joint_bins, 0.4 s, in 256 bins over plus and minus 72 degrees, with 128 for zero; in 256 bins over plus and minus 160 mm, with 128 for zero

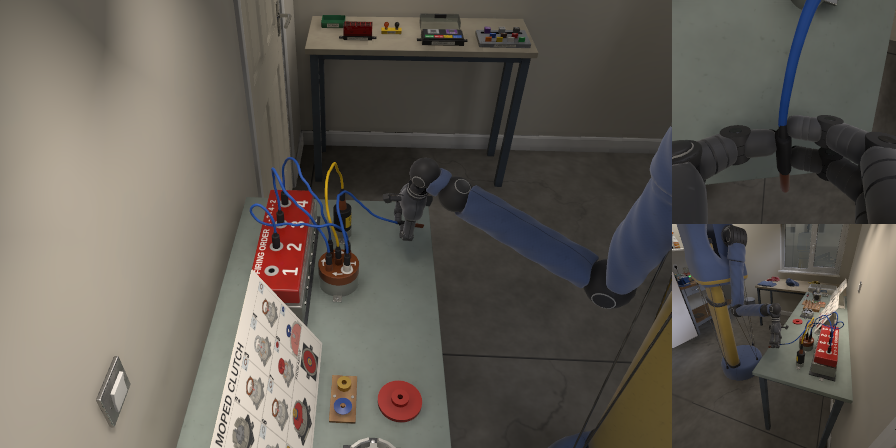R joints -12 2 86 113 2 -98 59, -17 -854 76, -17 -28 -94, -79 -54 30, 6, tips 0 -16 157, 15 10 159, -15 15 159. Torso joints 921. Base. Camera 1105 -270 1193, -60 -44 -66, -59 81 -1

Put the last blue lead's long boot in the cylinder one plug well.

109 124 100 139 136 139 168 0 128 128 128 128 128 128 128 128 128 129 128 128 128
